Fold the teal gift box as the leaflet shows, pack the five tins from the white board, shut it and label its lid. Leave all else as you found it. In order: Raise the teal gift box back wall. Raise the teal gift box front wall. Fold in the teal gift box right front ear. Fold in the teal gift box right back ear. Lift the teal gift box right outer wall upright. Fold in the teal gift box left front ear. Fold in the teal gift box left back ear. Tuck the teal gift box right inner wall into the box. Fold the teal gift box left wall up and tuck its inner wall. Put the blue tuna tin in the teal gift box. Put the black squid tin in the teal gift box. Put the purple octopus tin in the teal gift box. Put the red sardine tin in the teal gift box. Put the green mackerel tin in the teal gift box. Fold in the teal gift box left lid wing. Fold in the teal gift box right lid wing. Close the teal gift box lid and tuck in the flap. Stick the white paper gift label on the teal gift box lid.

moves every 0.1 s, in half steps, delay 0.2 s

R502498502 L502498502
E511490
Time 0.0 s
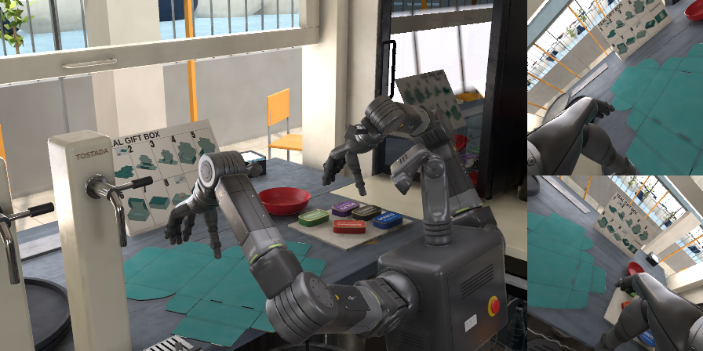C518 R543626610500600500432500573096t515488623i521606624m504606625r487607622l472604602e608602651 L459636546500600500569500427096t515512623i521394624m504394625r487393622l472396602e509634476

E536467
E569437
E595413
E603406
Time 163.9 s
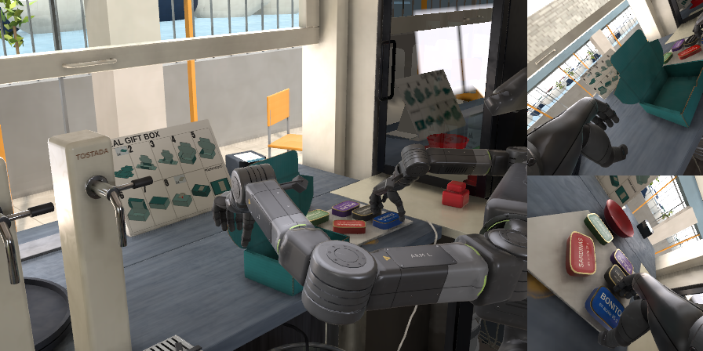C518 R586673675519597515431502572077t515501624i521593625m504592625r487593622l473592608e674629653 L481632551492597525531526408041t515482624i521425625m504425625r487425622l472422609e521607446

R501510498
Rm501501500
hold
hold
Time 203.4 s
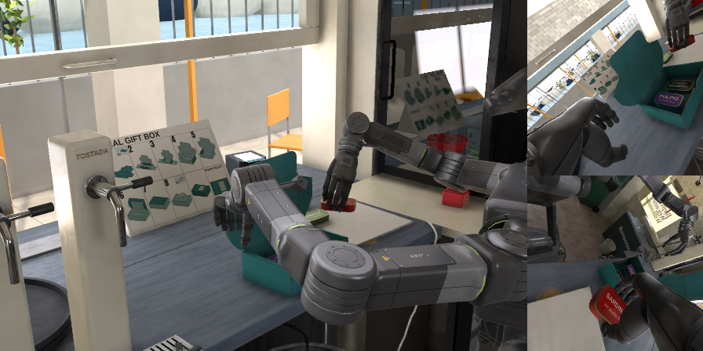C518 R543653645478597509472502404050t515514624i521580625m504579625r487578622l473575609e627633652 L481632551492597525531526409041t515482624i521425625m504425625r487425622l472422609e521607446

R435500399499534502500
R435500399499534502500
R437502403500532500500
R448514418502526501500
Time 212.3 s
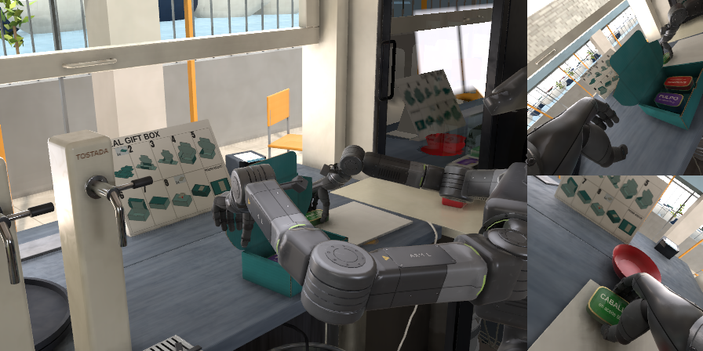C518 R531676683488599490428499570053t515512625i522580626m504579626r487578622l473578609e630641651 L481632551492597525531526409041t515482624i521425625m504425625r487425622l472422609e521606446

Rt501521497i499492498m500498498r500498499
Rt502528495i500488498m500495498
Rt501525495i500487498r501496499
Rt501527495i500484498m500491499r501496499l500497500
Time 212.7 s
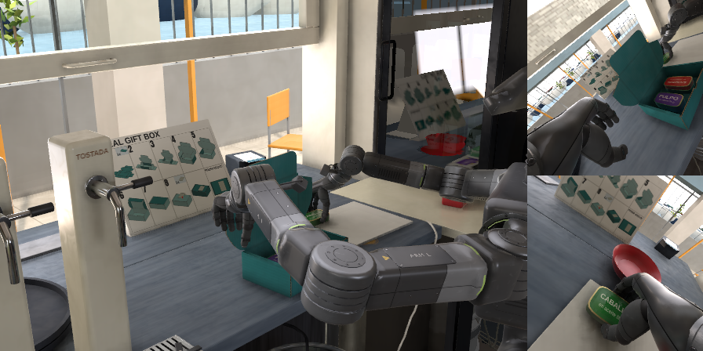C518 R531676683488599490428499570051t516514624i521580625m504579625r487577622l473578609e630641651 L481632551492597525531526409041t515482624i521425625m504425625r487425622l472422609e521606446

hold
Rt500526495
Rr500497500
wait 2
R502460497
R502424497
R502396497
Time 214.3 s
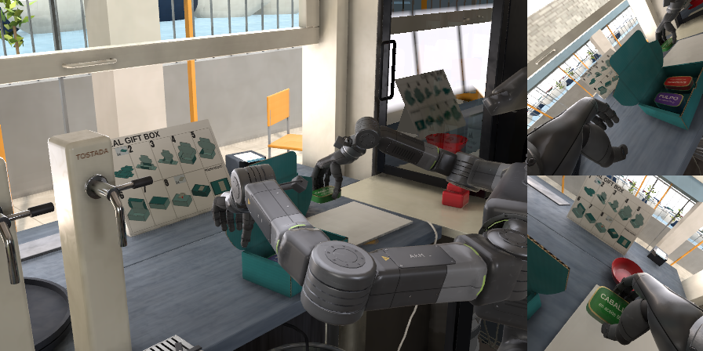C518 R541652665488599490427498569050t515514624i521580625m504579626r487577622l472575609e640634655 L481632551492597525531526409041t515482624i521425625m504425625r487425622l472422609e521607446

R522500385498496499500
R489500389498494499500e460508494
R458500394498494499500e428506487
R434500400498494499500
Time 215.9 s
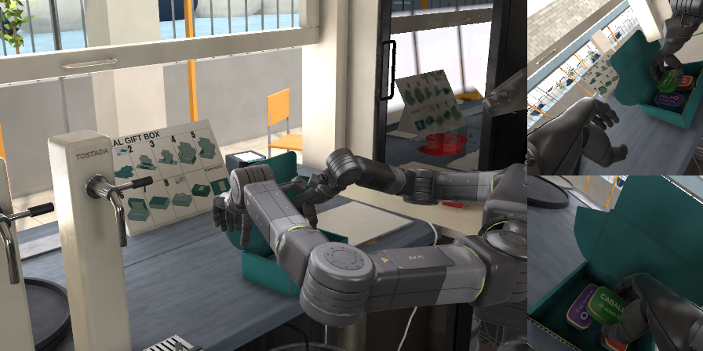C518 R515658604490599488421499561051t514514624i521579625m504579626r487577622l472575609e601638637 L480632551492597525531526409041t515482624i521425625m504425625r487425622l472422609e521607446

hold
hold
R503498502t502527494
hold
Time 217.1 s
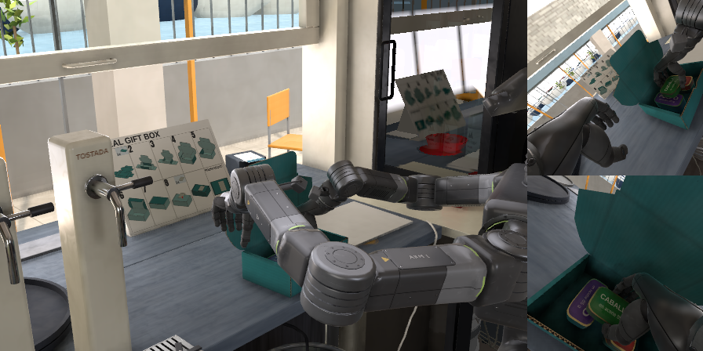C518 R515666604490599488421499561050t514514624i521580625m504579626r487577622l472575609e603642636 L480632551492597525531526409041t515482624i521425625m504425625r487425622l472422609e521607446

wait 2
R503498500
hold
Rt501514498i500493499m500496499r500498500
Rt500499500i500499500m500499500r500499500
Ri500501500m500501500r500501500l500501500
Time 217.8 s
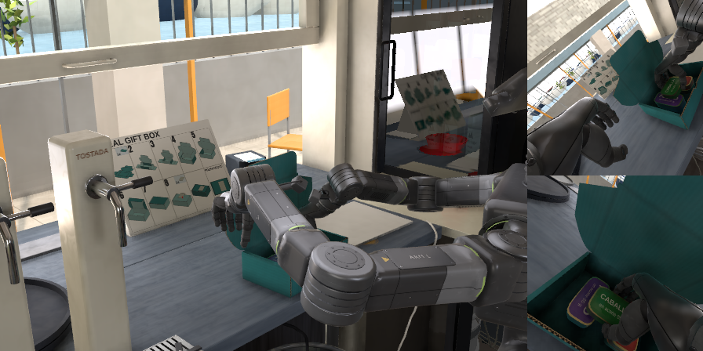C518 R515667604490599488421499561051t514513624i521580625m504579626r487577622l472575609e603643636 L480632551492597525531526409041t515482624i521425625m504425625r487425622l472422609e521607446

Rt500499500i500502500m500502500r500502500l500502500
Rt500499500i500503500m500503500r500503500l500503500
Rt500498500i500503500m500503500r500503500l500504500
Rt500494500i500506500m500506500r500508500l500512500
Rt500496500i500504500
Rt501498500i500502500
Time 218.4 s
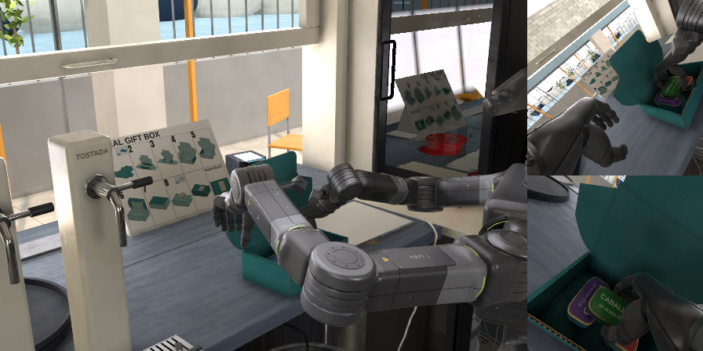C518 R515667604490599489421499561058t514510624i521583625m504582626r487580622l472579610e603643636 L481632551492597525531526409041t515482624i521425625m504425625r487425622l472422609e521607446

hold
Rr501501500
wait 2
R503460502t500507500i500494500m500494500r500494500l500497500 L502482521505486504500
R503422502t500512500i500489500m500489500r500488500l500491500 L500466542508472506500
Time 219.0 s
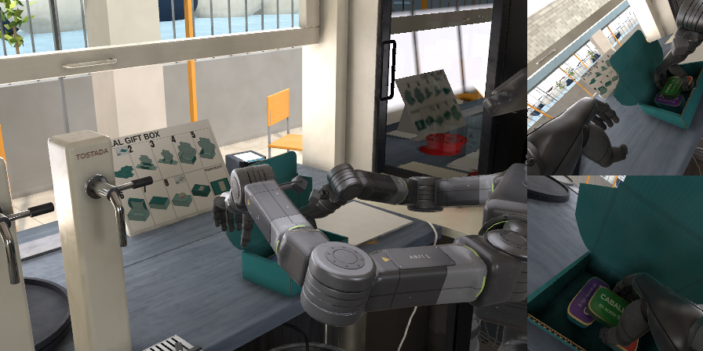C518 R515667604490599488421499561065t515507624i521587625m504587626r488587622l472589609e603643636 L481632551492597525531526409041t515482624i521425625m504425625r487425622l472422609e521607446

R506392502502496501500t500506500i500498500m500498499r500494500l500494500e482442504 L502456556510462507500
R512392504504492501500t501517498i500492499m500496499r500495500l500494499e489436509 L500456554510462507500
R520386507509484501500t500501500i500497500m500496500r500497500l500500499 L500456554511462508500
R524382508512478504500t500505500i500495500m500497500r500497500l500497500 L500458554511462508500
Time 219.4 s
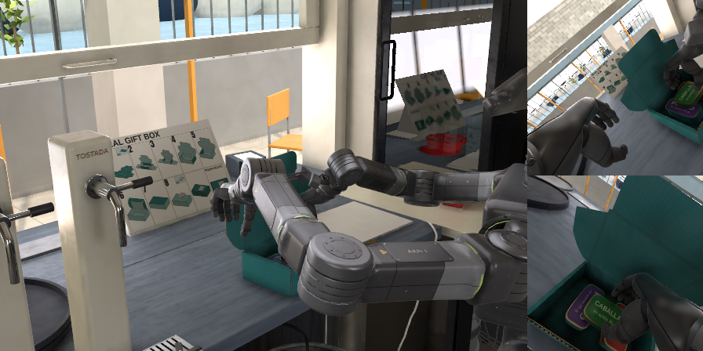C518 R515652604490599489420498560049t515515624i521580625m504580625r488579622l472581610e600633637 L479626558484595527546532417041t515482624i521425625m504425625r487425622l472422609e519601452

R527380507513474502500t501517496i500489498m500492499 L500458554511462508500
R529380508513474502500t500501500i500499500m500499500 L500460552510464507500
R529380508513476502500t499495501l500499500 L501472533506476505500
R525382510515476503500i500506501 L502486514
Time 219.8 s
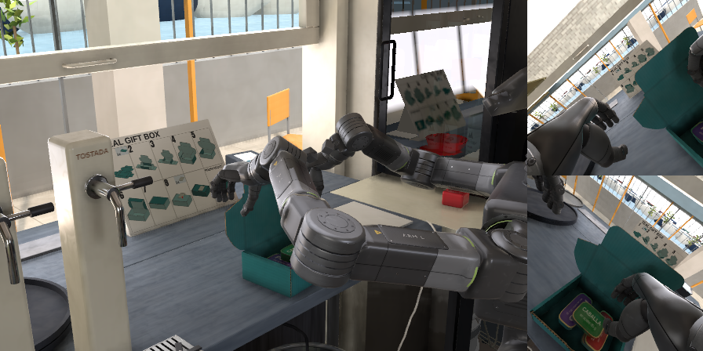C518 R519630606489599495412493547028t516529623i521570624m504574625r488576622l472578609e601621639 L478618569472592528563540434041t515482624i521425625m504425625r487425622l472422609e518596463

R504394518512484501500 L501496498502498501500
R476408527508494499500
R439442540504510495500
R416474548502522494500
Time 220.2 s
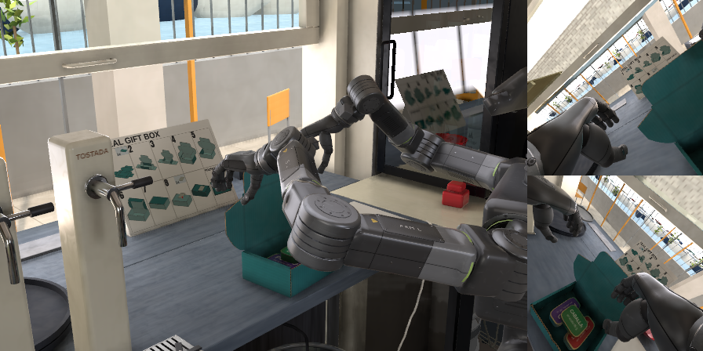C518 R522608609488599502407488534041t515519625i521575625m504575625r488576622l472577609e599608638 L478616572468591528568542440041t515482624i521425625m504425625r487425622l472422609e517595465

R409500550500528493500e454460444
R420510546499526494500
R449528530500516497500
R481544513502508501500
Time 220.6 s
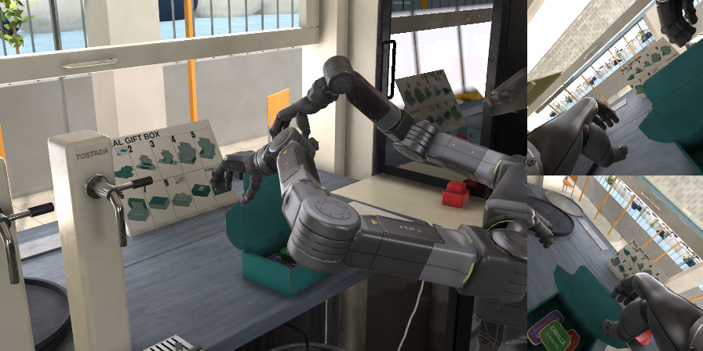C518 R506603618494600504412493546041t515519625i521575625m504575625r488576622l472577609e591600627 L477616572468591528568542440041t515482624i521425625m504425625r487425622l472422609e517595465

R499554504
R505550504
R503532502
R503514500
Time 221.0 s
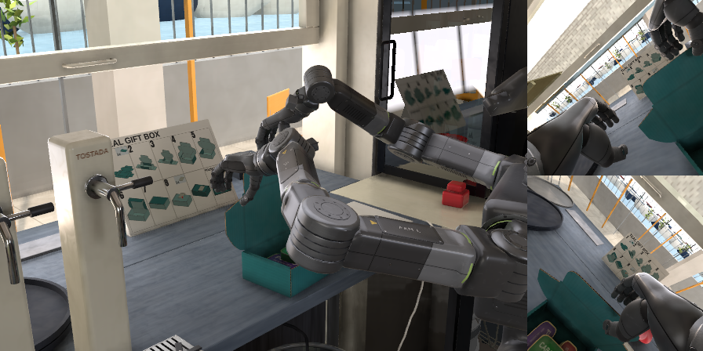C518 R501612621495600505414493551041t515519625i521575625m504575625r488576622l472577609e590605628 L478616572468591528567542440041t515482624i521425625m504425625r487425622l472422609e517595465

hold
hold
R503498500
hold
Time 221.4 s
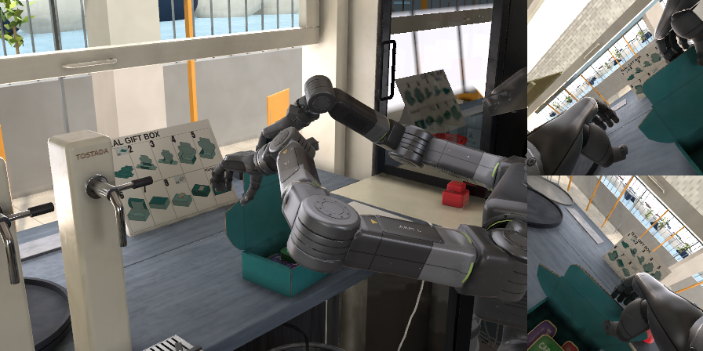C518 R501615621494600505414493551041t515519625i521575625m504575625r488576622l472577609e590607629 L478616572468591528568542440041t515482624i521425625m504425625r487425622l472422609e517595465

L503498502
L505498504
L506498505
hold
hold
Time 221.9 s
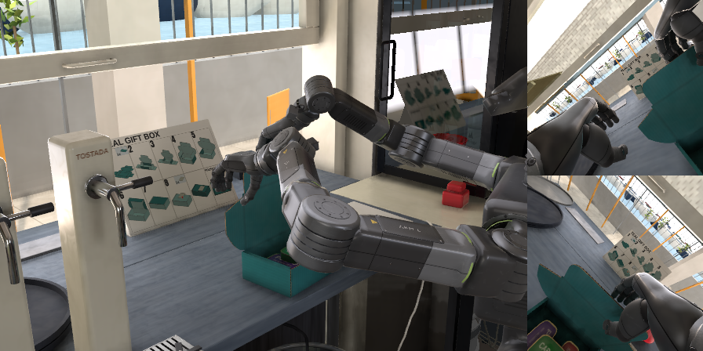C518 R501615621494600505414493551041t515519625i521575625m504575625r488576622l472577609e590607629 L478616572468591528568542440041t515482624i521425625m504425625r487425622l472422609e517595465

hold
Rt500505500i500497500m500496500r500496500l500497500
Rt500506500i500496500m500495500r500495500l500496500
Rt500506500i500496500r500495500l500496500
Rt500505500i500496500m500495500r500495500l500495500
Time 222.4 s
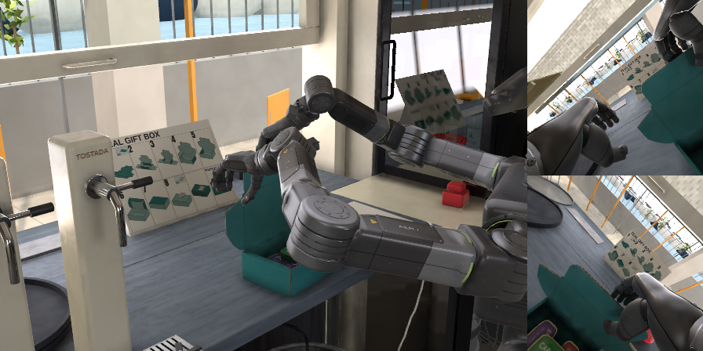C518 R501615621494600505414493551035t515523625i521573625m504572625r488573622l472575609e590607629 L478616572468591528567542440041t515482624i521425625m504425625r487425622l472422609e517595465

Rt500505500i500496500m500495500r500495500l500495500
Rt500504500i500496500m500495500r500495500l500495500
Rt500505500i500496500m500495500r500495500l500495500
Rt500504500i500496500m500495500r500495500l500495500
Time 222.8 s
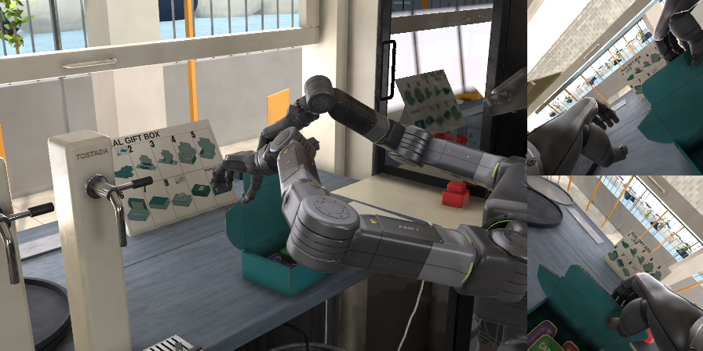C518 R501615621494600505414493551024t515529625i521568625m504566625r488567622l472569609e590607629 L478616572468591528567542440041t515482624i521425625m504425625r487425622l472422609e517595465

Rt500504500i500496500m500495500r500495500l500495500
Rt500505500i500496500m500495500r500495500l500494500
Rt500505500i500496500m500495500r500495500l500494500
Rt500505500i500496500m500495500r500495500l500494500
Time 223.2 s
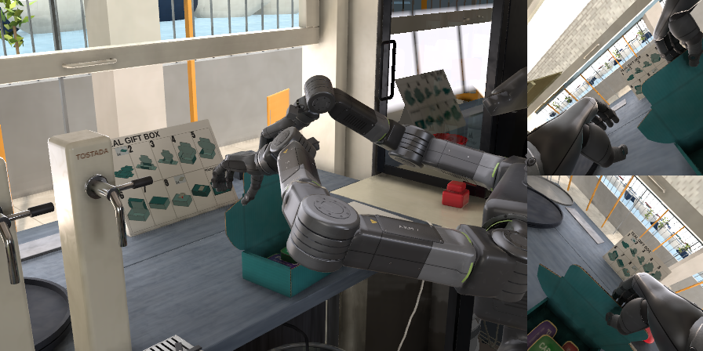C518 R501615621494600505414493551014t515533625i521563625m504560625r488561622l472563609e590607629 L478616572468591528567542440041t515482624i521425625m504425625r487425622l472422609e517595465

Rt500505500i500496500m500495500r500495500l501494500
Rt500505500i500495500m500495500r500495500l501494500
Rt500505500i500495500m500495500r500495500
Rt500503500i500495500
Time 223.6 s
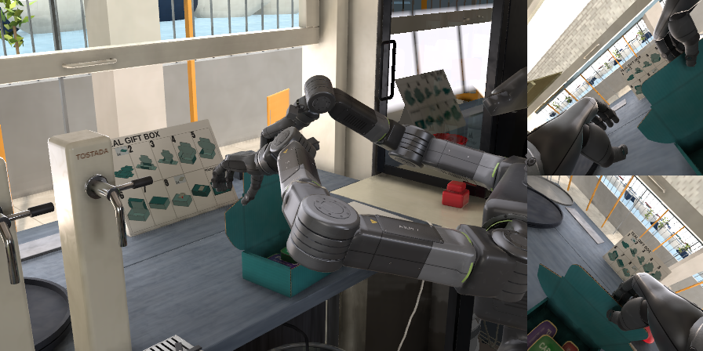C518 R501615621494600505414493551002t515539625i521558625m504554625r488555622l472555610e590607629 L478616572468591528567542440041t515482624i521425625m504425625r487425622l472422609e517595465

Rt500503499i500497500m500499499r500497500l500498500
Rt502518493i499493497m501495497r500497500l500498500
Rt504531484i499486493m501492495
Rt505538478i499482490m501489494r501494497
Rt505536480i499481491
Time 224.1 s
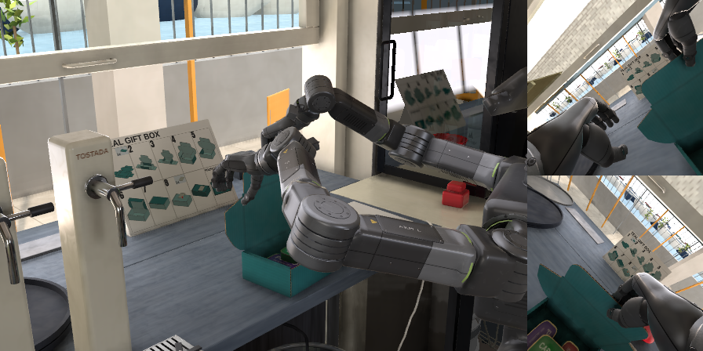C518 R501615621495600505414493551000t515541625i521556626m504553625r488551622l473552610e590607629 L478616572468591528568542440041t515482624i521425625m504425625r487425622l472422609e517595465

Rr501493496
Rt503535480r501494497
hold
hold
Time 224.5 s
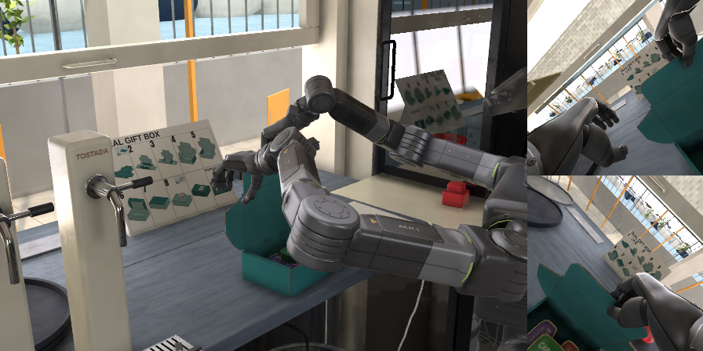C518 R501615621495600505414493551000t517542624i524555625m504552625r488550622l473551609e590607629 L478616572468591528567542440041t515482624i521425625m504425625r487425622l472422609e517595466

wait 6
R505498496
R506500495
R507502497i495480490r501494497
R504504498
R503506500
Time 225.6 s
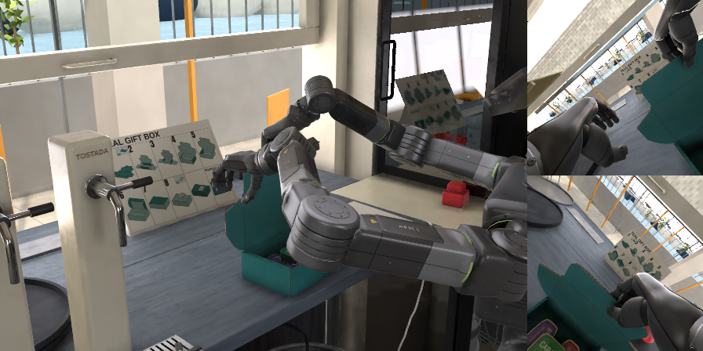C518 R501615621494600505414493551000t517542624i524555625m504552625r488550622l473551609e591607629 L478616572468591528567542440041t515482624i521425625m504425625r487425622l472422609e517595465

R503508500
hold
R502508501
Rt502534481
hold
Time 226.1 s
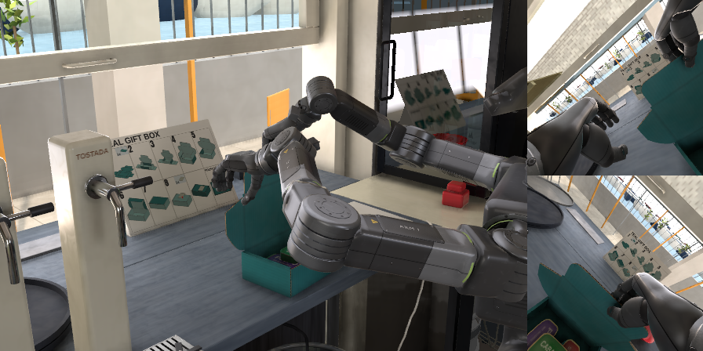C518 R501615621494600505414492551000t517543624i523555625m504552625r488550622l473551609e591607629 L478616572468591528567542440041t515482624i521425625m504425625r487425622l472422609e517595466

hold
Lt508496501i500493501m500498500
Lt534479496i502475498m500485502r500492501l500498500
Lt551458482i504451488m500456499r499476500l497491499
Lt545440465i505445477m500436487r497447488l492474491
Lt513435455i504458475m501441476r496444479l490464483
Lt488450463i502480483r497459478l492468481
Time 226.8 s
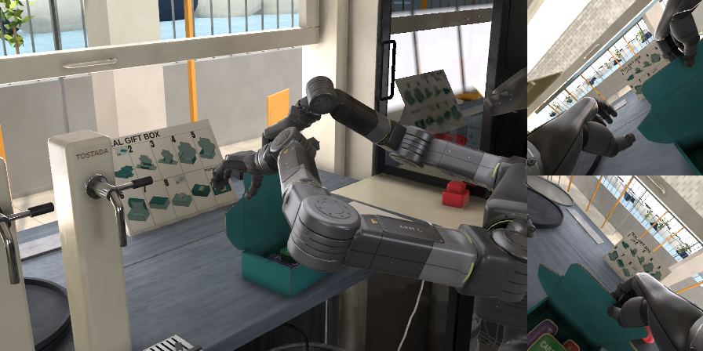C518 R501615621494600505414492551000t517543624i523555625m504552625r488550622l473551609e591607629 L478616572468591528568542440048t558455617i523389620m504396628r486409623l471417609e517595466

Rt501534481r501493496 Lt488476481i501493493m501486488r499485489l496483487
Lt491493497i498504504m500499499r500498498l498492492
Lt498509507i492528522m499527517r500514510l499500500
Lt492523513i490562529m499580515r503557517l502522513
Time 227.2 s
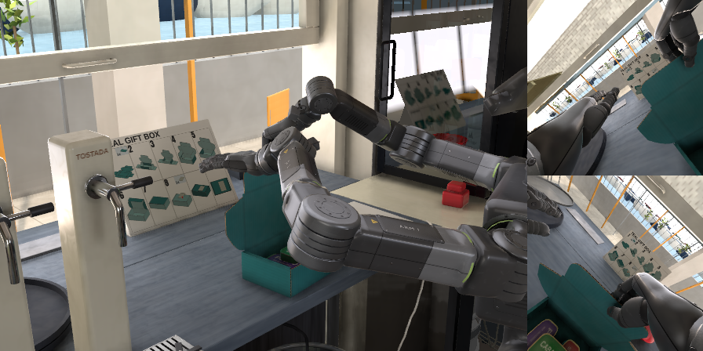C518 R501615621494600505414492551000t516543624i523555625m504552625r488550621l473551609e591607629 L478616572468591528567542440030t560398575i526359599m504348604r483360602l461382590e517595466

Lt482537511i494582519m501600477r506592490l511565509
Lt470545500i498565505m503574455r506581457l516577477
Lt473537496m502531459r505544452l513556460
Lt483521494m501505484l508519466
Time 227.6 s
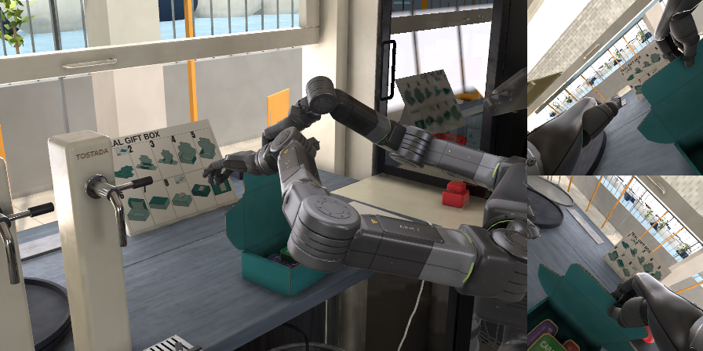C518 R501615621494600505414492551000t516543624i523555625m504552625r487550621l473551609e591607629 L478616572468591528567542440000t546424588i517429629m505443607r486437611l468425604e517595466

Lt491511497i501506498m500502493
L502498501t496503496r500500495l501500495
Ri496479490 L493506520502500501500t497502498i501504499r500499495l500500496
L480516545504500505500t498501498i500501500
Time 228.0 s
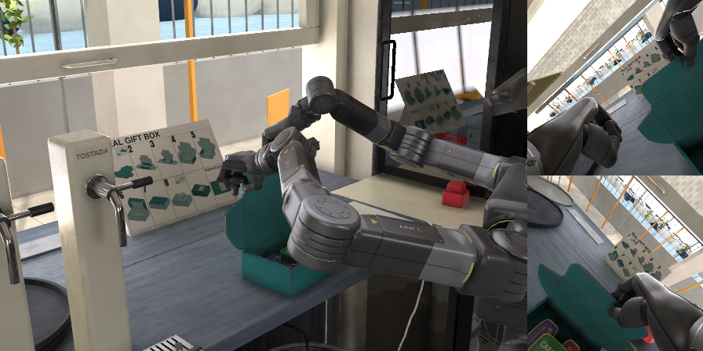C518 R501615621494600505414492551000t516543624i523555625m504552625r487550621l473551609e591607629 L478616572468591528567542440000t523454582i517452625m506456577r490461571l478462564e517595466

L473524564505498506500i499499500e491510557
L470524569507498507500e493510561
L473526564505498506500
L475532556505500506500i500498501
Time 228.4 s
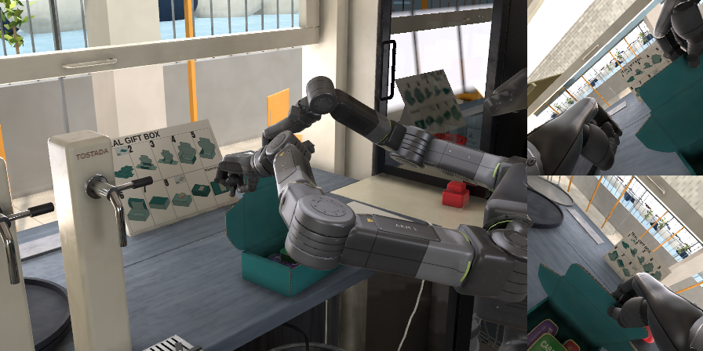C518 R501615620494600505414492551000t516543624i522555625m504552625r487550621l473551609e591607629 L474619581466589530567546441000t521456580i517454624m506457575r490460566l478462560e516597475

L485538538504500505500i500498501
L492544519
L499548504
L503548500
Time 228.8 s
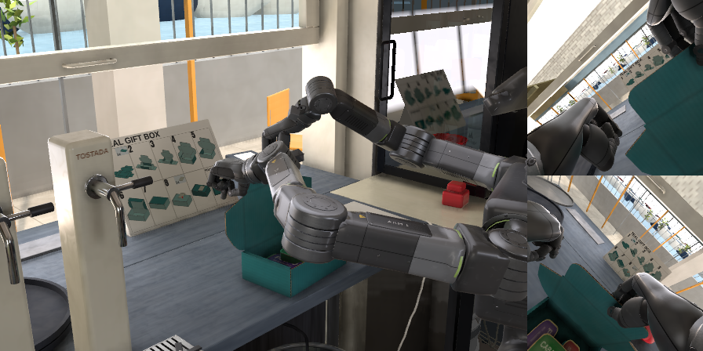C518 R501615621494600505414492551000t516543624i522555625m504552625r487550621l473551609e591607629 L469626591463587532565549443000t521456580i518453624m506457575r490460566l478462560e515602482

L510536493
L521518481
L532502473e499500470
L537498473e501492471
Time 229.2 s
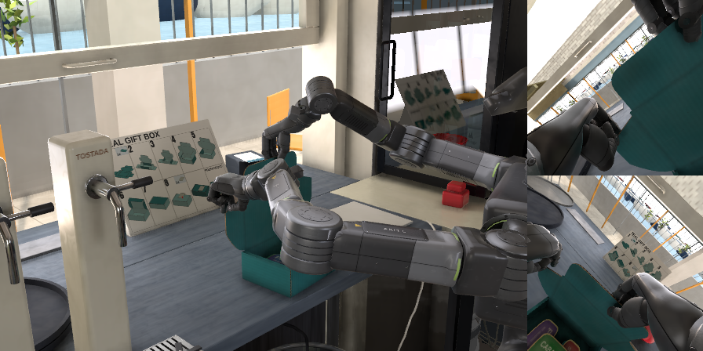C518 R501615621494600505414492551000t516543624i522555625m504552625r487550621l473551609e591607629 L470635590463587533565550443000t521456580i518452625m506457575r490460566l478462560e514606481

L540500479
Rt500534481m501489494r502492496 L543502484
L545500493500500500500i500503499
L547502500502500501500i500504499
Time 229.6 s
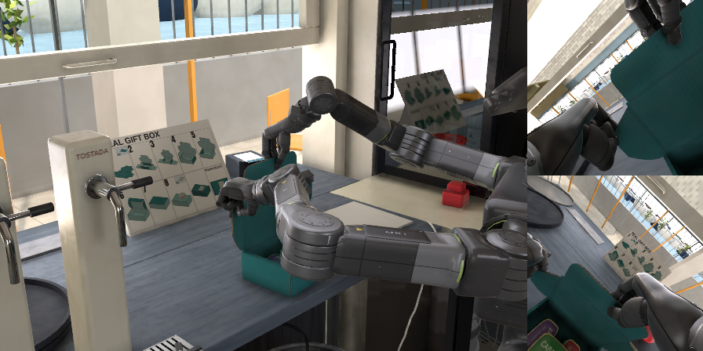C518 R501615620494600505414492551000t516542624i522555625m504552625r487550621l473551609e591607629 L476635586462587533565550443000t521456580i517449625m506457575r490460566l478462560e514606476

Rm502489494r501493496 L547502507502500504500i500505498
L547502514504502505500
L544500522505502506500
L542500528507500507500
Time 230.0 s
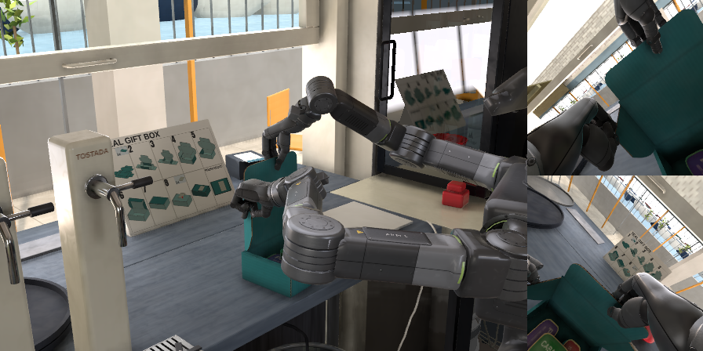C518 R501615620494600505414492551000t516542624i522555625m503552625r488550621l473551609e591607629 L485635585461586534565552444000t521456580i517453624m506457575r490460566l478462560e514607476

L535500533507500507500i500501500e499504532
L529500538507500507500
L521500540507500510500
L515500541507500510500i499498501
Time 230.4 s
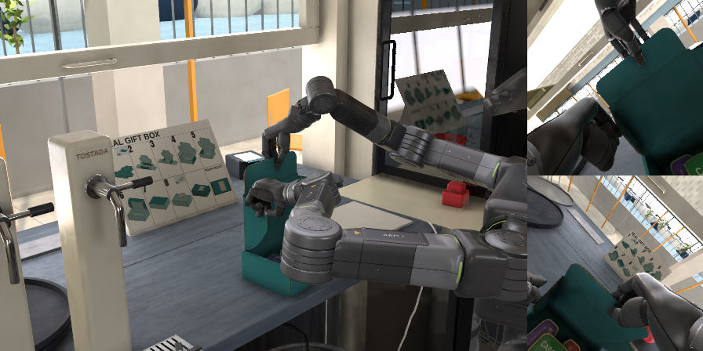C518 R501615620494600505414492551000t516542624i522555625m503552625r488550621l473551609e591607629 L491636591457582538562557446000t521456580i518455624m506457575r490460566l478462560e514608482

L507500542507500510500
Ri497478489 L498498543509500509500i499497501
L491498543507500507500
L485498541505500506500i499497501e505504534
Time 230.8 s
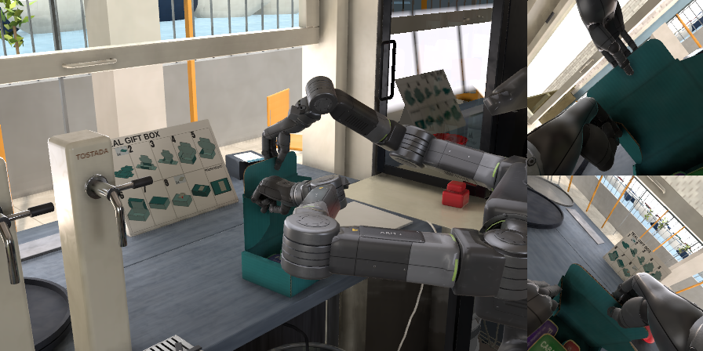C518 R501615620494600505414492551000t516542624i522555625m503552625r488550621l473551609e591607629 L493636599452577542558563449000t521456580i518455624m506457575r490460566l478462560e514611489

Ri498479490 L487498528i499496501
hold
Rt500534481r501495498 L505496486498500499500
L514496461495500494500i499495502
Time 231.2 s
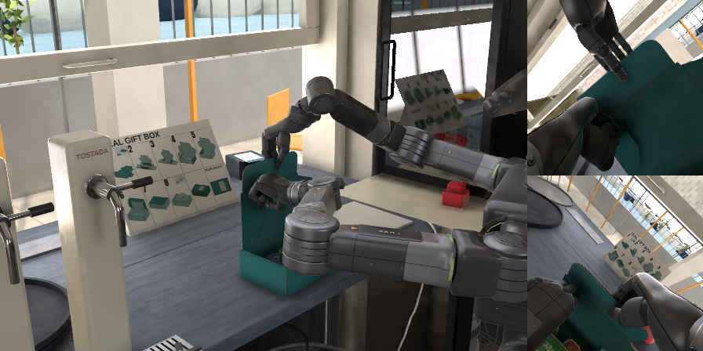C518 R501615621494600505414492551000t515542624i521556625m503552625r488548620l473551609e590608629 L491636605450575544556567451000t521456580i518455623m506457575r490460566l478462560e515612494

R501508498500500497500 L512496439493500490500i499495502
L502496432489500487500i499495502
Ri498478489 L485496428488504486500i499496501e498476432
R503508500 L475494425483510486500
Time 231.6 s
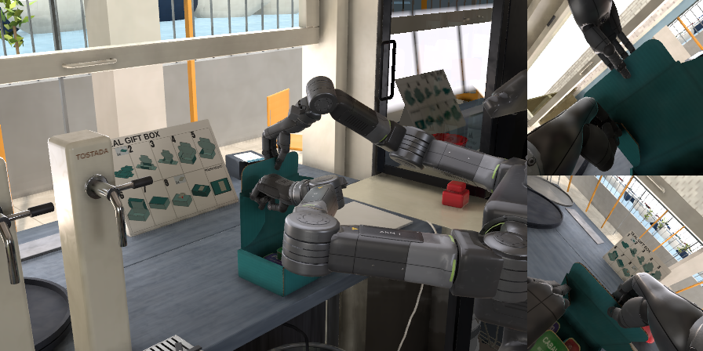C518 R501615621494600505414492551000t515542624i522556625m503552625r488548621l473551609e590608629 L493636598453578541559562449000t521456580i517452625m506457575r490460566l478462560e514610485

L467492419482518484500i500501500
L463490414480524483500i500503499
Ri500480490 L464484413482530484500
L464482413482532484500e523468413
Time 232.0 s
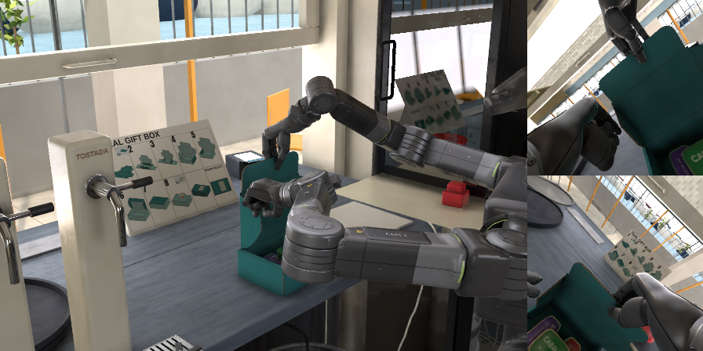C518 R501615621494600505414493551000t515542624i520555625m503552625r488548621l473551609e591607629 L488635583464587535560550437000t521456580i517449625m506457575r490460566l478462560e515605468

L475486435487524488500e518476444
Ri501481491 Le509486477
hold
hold
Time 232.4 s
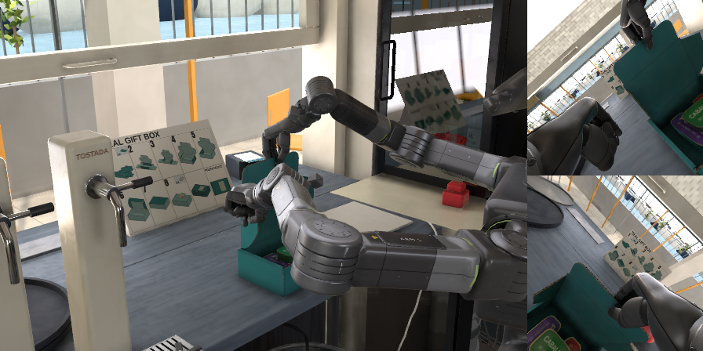C518 R501615620494600505414493551000t514543624i518555625m503552625r488549621l473551609e591607629 L482633567478592531551538423000t521456580i517452624m506457575r490460566l478462560e518601456

Ri495476487m502490495r500496498
hold
Rt497535480m501492496
Ri498478489m499493497r501496498 L500498497
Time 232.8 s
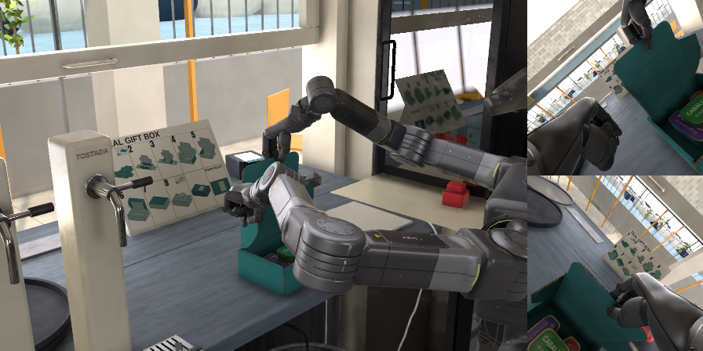C518 R502615621494600505415493551000t517542624i523555625m505551624r488548620l473551609e591607629 L482633568479593531551537423000t521456580i517452624m506457575r490460566l478462560e518600456

Ri499479490r501495498 L500498497
Rt499534481m500491496
hold
Ri501480491m500490495r502494497
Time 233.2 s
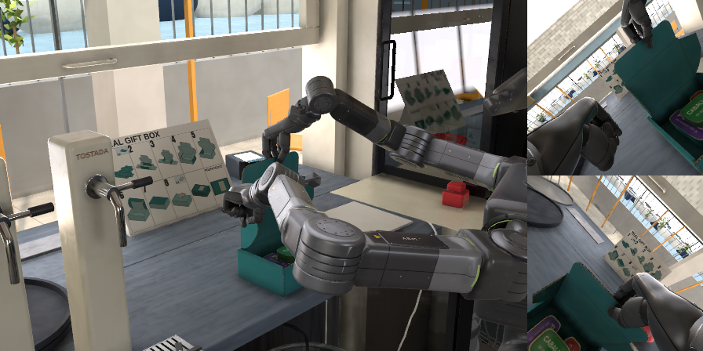C518 R501615621494600505414493551000t515543624i519556625m505552625r487548621l473551609e591607629 L482633567479593531551537423000t521456580i517452624m506457575r490460566l478462560e518600456

hold
Lt500500501i500499501
Ri503482492m501489494r501495497 Lt500500510i499489503m500500506r500501502
Lt498512533i500469504m499492527r500503517l501502508
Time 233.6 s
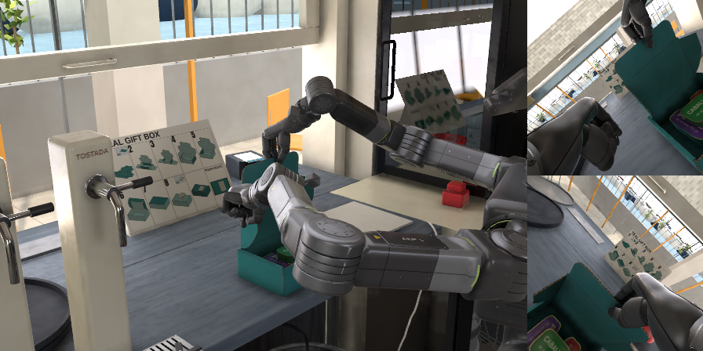C518 R501615620494600505414493551000t514543624i516555625m504552625r488548621l473551609e590607629 L482633567479593531551537423000t521456580i517451625m506457575r490460566l478462560e518600456

Lt495539543i502458502m498465546r498483545l500496531
Ri501480491r501496498 Lt495551532i503459499m498441542r498450553l496468547
Lt497544512i504467495m499446523r498434537l496437535
Lt499525499r500455513l496444514
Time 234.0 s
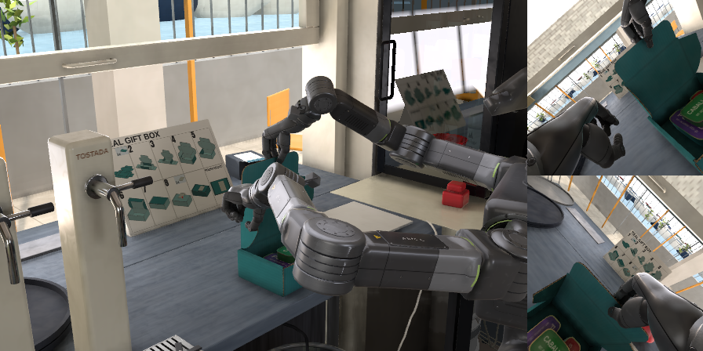C518 R501615621494600505414493551000t515543624i520556625m505552625r488549621l473551609e591607629 L482633567479593531551537423051t516487624i518415629m504427621r488446610l477458592e518600456

Ri499479489 Li502489497m500488499r500480499l496468497
Lr500490498l499488495
Lm500498500l499492496
hold
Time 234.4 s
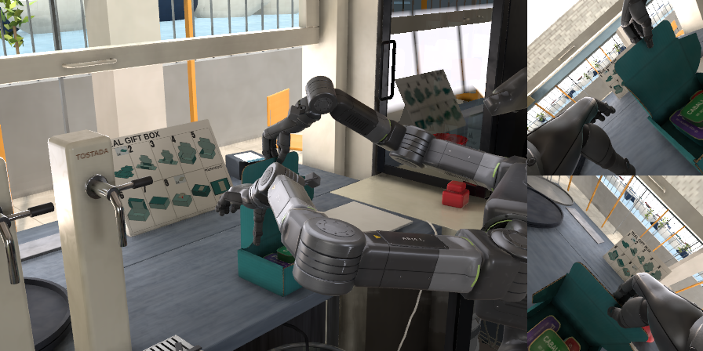C518 R502615621494600505414493551000t515543624i521556625m505552625r489549621l473551609e591607629 L482633567479593531551537423096t515512623i521396625m504394625r488399622l473401605e518600456

hold
R503498500500500500500
hold
hold
hold
